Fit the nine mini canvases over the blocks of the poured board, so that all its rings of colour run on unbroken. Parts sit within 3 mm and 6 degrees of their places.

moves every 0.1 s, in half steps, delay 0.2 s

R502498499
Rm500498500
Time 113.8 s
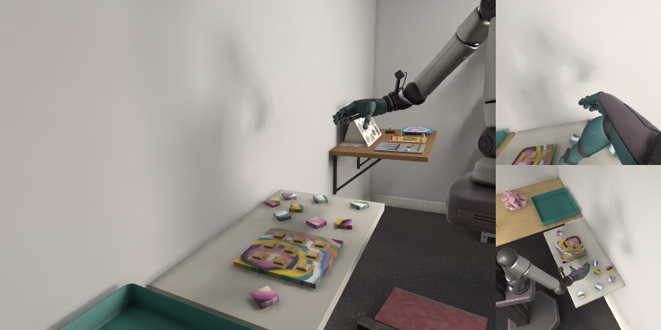C515 R584546538430555455436481575096t515488623i521606624m504606625r487607622l472604602e660468480

Ri498500500m500481499r500489501l500498501
Ri496500500m500456485r500458494l502476507
Ri495500500m502445462r502437467l506446496
R502500499m502459456r503450448l507439468
Ri498500500m502483469l505462455
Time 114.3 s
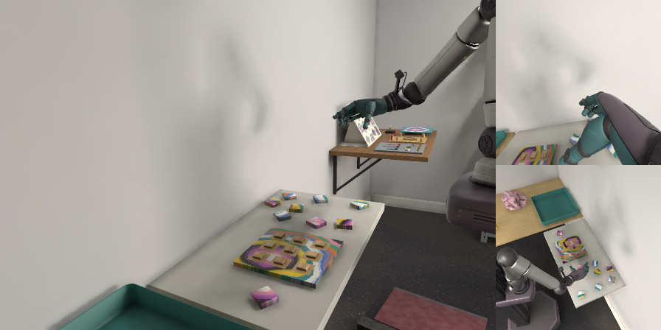C515 R584546538430555455436481575080t515488623i517606624m504561609r488562613l474576609e660468480

Rl501489465
Rm500499494l500500486
Rt500501500i500499500m500500496r500501495l500501494
R497502500t500512501i500489501
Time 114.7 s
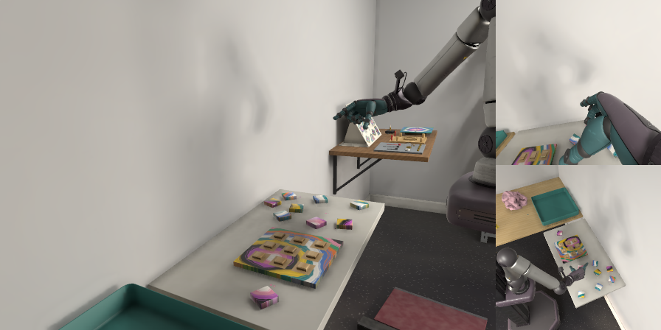C515 R584546538430555455436481575072t515488623i515605624m506544577r490540571l478538563e660468480

R492504499498500497500t500514501i500488501
R475512496494500495500t500515501i500485501r500500499
R460520492490500490500i500497500
R439532487488500486500t500511500i500487500m500500498r500500499l500500499
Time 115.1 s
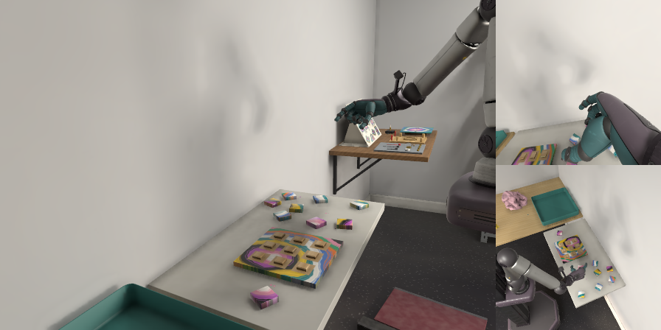C515 R582547538431555454436482575051t515502624i516592625m506544575r490541566l478539560e660468481

R421540482484500482500t500505500i500495500m500500499
R405546474483500480500t500513499i500487500m500500499r500500499
R394552465483502476500t500499500i500501500m500500501r500500501
R388554457485502476500r500500501
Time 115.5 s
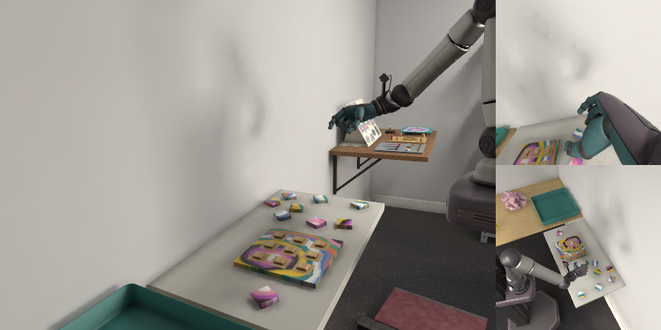C515 R571553536436557449435495576036t515512624i515582625m506544573r490541566l478539559e657469486

R387556448487504475500
R388556439490504475500
R393556432493506476500
R395554425497508478500
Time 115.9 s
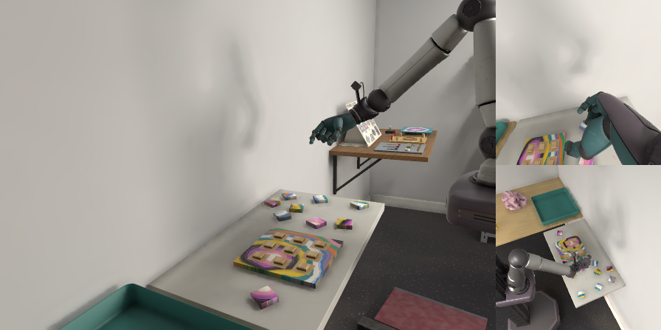C515 R553563528444562445436510576039t515509625i515584625m506544574r490540566l478539559e650472492

R398554418498508480500
R401556409499508481500
R405556403500508483500
R409556396504510485500
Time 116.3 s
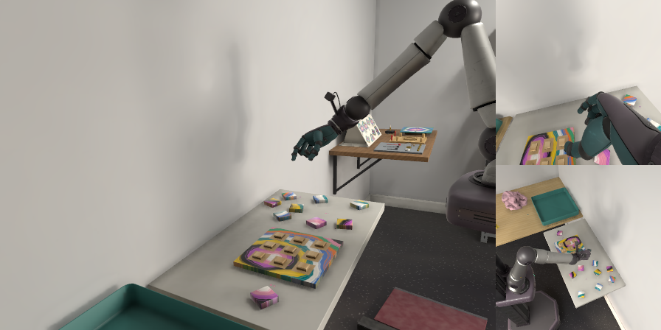C515 R536572515450567445441519578040t515509625i515584625m506544574r490540566l478539559e639475495

R414554389505510487500
R419554383507510490500
R425554377509508491500
R430556370510508493500e406530402
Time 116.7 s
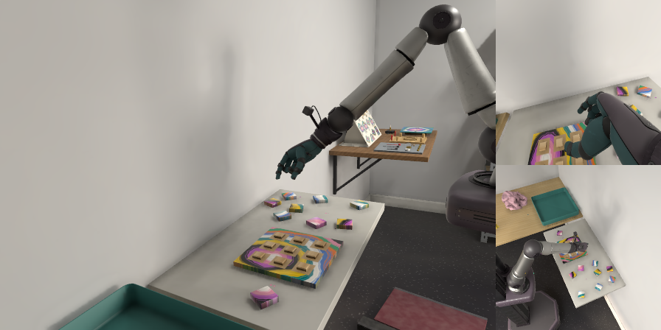C515 R521582498453572449447523581040t515509625i515584625m506544574r490540566l478539559e624479489

R437556363511508495500e413534402
R444556356512508499500e422540418
R451556351514506502500
R459558345513506505500
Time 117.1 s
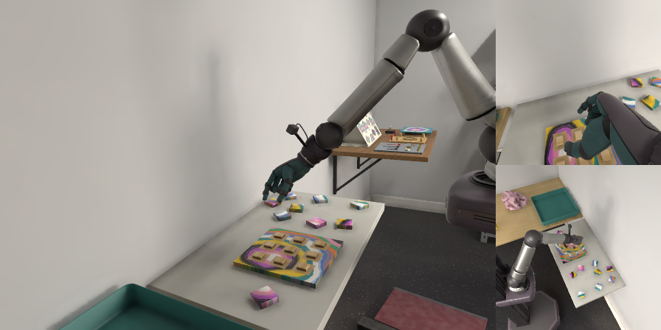C515 R508593474453577456451519585040t515509625i515584625m506544574r490540566l478539559e610484474

R465562341514504510500
R476568335514504512500
R484572340513502515500
R492572351510500515500
